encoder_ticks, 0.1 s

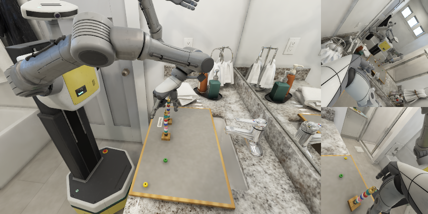R joints 113 32 -119 64 -48 109 -3, 597 -117 149, -2 -2 -100, -76 -65 3, 67, tips 9 -5 134, 16 110 135, 6 47 80, -11 43 71. L joints 74 57 -2 119 68 -99 136, 609 230 551, 50 -85 -19, -77 -53 35, 104, tips 9 10 133, 25 -112 135, 7 -113 135, -11 -113 131. Torso joints 677. Base. Camera 717 -609 512, -23 80 -55, 97 26 -2
3338,2412,696,2775,1502,3290,2018,67,9,-5,134,16,110,135,6,47,80,-11,43,71,2890,2696,2023,3399,2820,920,3600,104,9,10,133,25,-112,135,7,-113,135,-11,-113,131,677,0,0,2048

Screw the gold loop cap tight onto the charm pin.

3338,2412,696,2775,1502,3290,2018,72,9,-9,134,16,112,135,6,47,80,-11,44,70,2890,2695,2023,3399,2820,920,3601,104,9,10,133,25,-112,135,7,-113,135,-11,-113,131,677,0,0,2048
